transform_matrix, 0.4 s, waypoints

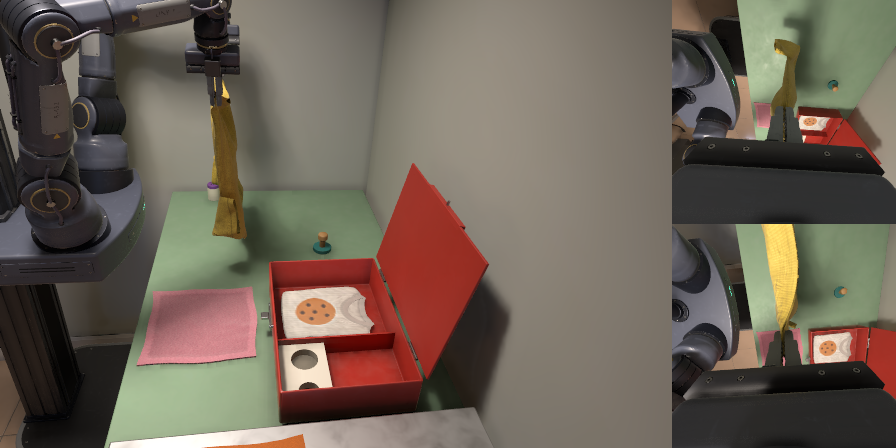R 396 -62 482, 0 22 -98, 100 0 0, 3. L 394 204 479, 1 -24 -97, 100 0 0, 2. Base. Camera 463 -1174 815, 18 84 -51, 98 -16 7
right matrix: 0.001 1.000 -0.002 0.396 0.976 -0.001 0.218 -0.062 0.218 -0.002 -0.976 0.482; gripper: 0.003
left matrix: -0.001 1.000 0.005 0.394 0.970 0.002 -0.244 0.204 -0.244 0.005 -0.970 0.479; gripper: 0.002
base: 0.000 0.000 0.000

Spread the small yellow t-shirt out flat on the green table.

right matrix: 0.002 1.000 -0.005 0.344 0.990 -0.001 0.138 -0.062 0.138 -0.005 -0.990 0.458; gripper: 0.005
left matrix: -0.003 1.000 0.002 0.342 0.980 0.003 -0.197 0.208 -0.197 0.001 -0.980 0.457; gripper: 0.003
